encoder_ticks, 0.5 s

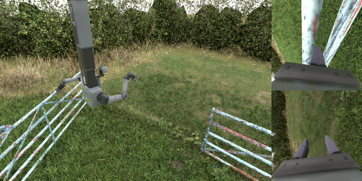R joints 69 -5 -27 77 58 -99 -145, 723 -101 1148, 76 7 -65, -57 -41 -71, 56. L joints 108 77 84 78 41 -2 -24, -308 827 877, -53 35 -77, 50 -60 -62, 0. Torso joints 286. Base. Camera -723 -1803 2174, 56 68 -48, 77 -64 -1
2830,1988,1744,2924,2712,919,398,56,3274,2927,2998,2934,2514,2031,1778,0,286,0,0,2048

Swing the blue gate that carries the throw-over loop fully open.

2831,1986,1749,2920,2709,923,395,56,3349,3186,3092,2583,2120,1861,1767,0,286,0,0,2048
